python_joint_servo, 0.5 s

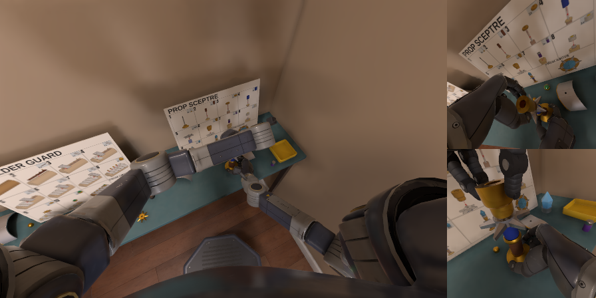R joints 90 18 -132 74 -54 -28 145, 475 -99 815, 46 55 -69, 78 -63 1, 29, tips 22 17 125, 18 77 125, 7 45 63, -10 42 56, -22 42 51. L joints -21 54 -66 60 13 -102 107, 478 -94 965, 0 0 -100, -80 -61 0, 35, tips 15 -19 124, 24 -69 126, 6 -69 126, -10 -41 66, -22 -40 59. Torso joints 725. Base. Camera 98 -9 1573, 53 -7 -84, -12 -99 0
right.servo_j([1.571, 0.318, -2.295, 1.300, -0.950, -0.487, 2.529])
right.gripper.move(0.029)
right.move_thumb(0.022, 0.017, 0.125)
right.move_index(0.018, 0.077, 0.125)
right.move_middle(0.007, 0.045, 0.063)
right.move_ring(-0.010, 0.042, 0.056)
right.move_little(-0.022, 0.042, 0.051)
left.servo_j([-0.365, 0.941, -1.158, 1.047, 0.223, -1.774, 1.871])
left.gripper.move(0.035)
left.move_thumb(0.015, -0.019, 0.124)
left.move_index(0.024, -0.069, 0.126)
left.move_middle(0.006, -0.069, 0.126)
left.move_ring(-0.010, -0.041, 0.066)
left.move_little(-0.022, -0.040, 0.059)
torso.move(0.725)
base.move(0.000, 0.000, 0.000)

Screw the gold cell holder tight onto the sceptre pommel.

right.servo_j([1.558, 0.298, -2.269, 1.262, -0.942, -0.471, 2.510])
right.gripper.move(0.013)
right.move_thumb(0.016, 0.031, 0.123)
right.move_index(0.016, 0.065, 0.123)
right.move_ring(-0.011, 0.042, 0.056)
right.move_little(-0.021, 0.041, 0.051)
left.servo_j([0.034, 0.901, -1.425, 1.403, 0.301, -1.310, 1.193])
left.gripper.move(0.018)
left.move_thumb(0.016, -0.036, 0.121)
left.move_index(0.023, -0.064, 0.124)
left.move_middle(0.006, -0.063, 0.123)
left.move_ring(-0.010, -0.041, 0.060)
left.move_little(-0.021, -0.041, 0.056)
torso.move(0.724)
